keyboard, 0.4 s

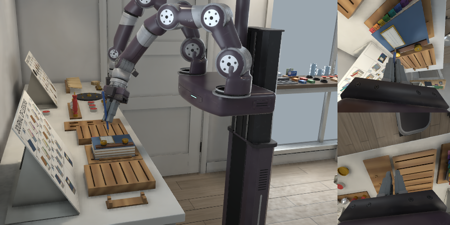R -228 435 1613, 0 100 0, 28 0 -96, 12. L -216 417 1304, -23 85 -48, 90 0 -43, 7. Base. Camera 1426, 1 28 96, 100 -3 0

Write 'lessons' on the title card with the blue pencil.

L> f13 w2 x7
